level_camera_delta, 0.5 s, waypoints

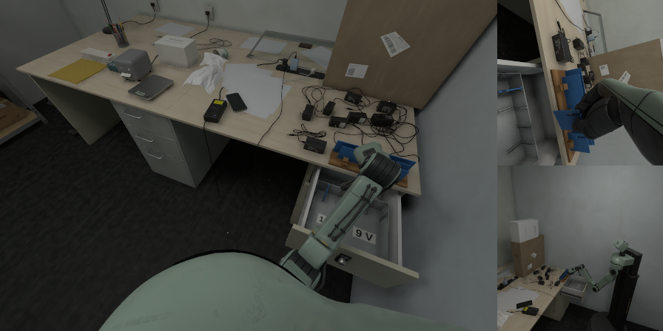R 439 598 453, 59 80 9, -5 -8 100, 0, tips 20 46 149, 30 65 150, 8 63 150, -13 52 68. Base. Head -18 52. Camera 858, 0 79 62, 100 0 0

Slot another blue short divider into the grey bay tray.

R473528484499433500500t502518494i499493498m499492496r500500500 B500500500
